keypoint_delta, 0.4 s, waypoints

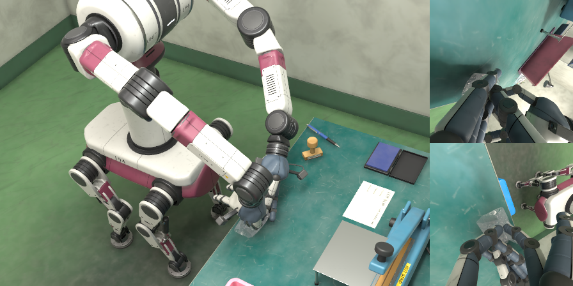R -64 1228 983, -13 94 31, -61 -33 72, 0, tips 0 -6 146, 23 95 135, 0 10 150, -23 95 135. L -10 1222 1003, -26 53 -81, 30 -75 -59, 0, tips 0 -19 144, 23 -9 155, 0 -31 158, -23 -9 156. Camera 1268, -8 69 72, 99 12 0

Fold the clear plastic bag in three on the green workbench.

R500500500t500504499i500499500m500487495r500500500 L499507501t500484490i500500500m500530494r500500500
